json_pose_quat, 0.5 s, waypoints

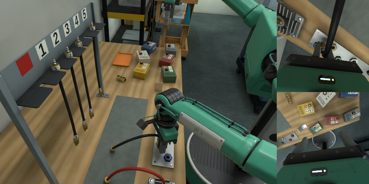R 572 -74 1115, 0 0 -100, 0 -100 0, 110. L 419 517 852, -3 15 -99, 57 -81 -14, 17. Camera 379 922 1450, 25 -72 -64, -93 -35 4
{"right": {"position": [0.572, -0.074, 1.115], "rotation": [0.001, 1.000, 0.000, -0.001], "gripper": 0.110}, "left": {"position": [0.419, 0.517, 0.852], "rotation": [0.075, -0.951, -0.299, -0.006], "gripper": 0.017}}

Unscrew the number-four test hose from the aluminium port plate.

{"right": {"position": [0.571, -0.074, 1.115], "rotation": [0.000, 1.000, 0.000, -0.001]}, "left": {"position": [0.429, 0.515, 0.835], "rotation": [0.146, -0.942, -0.302, -0.015], "gripper": 0.030}}
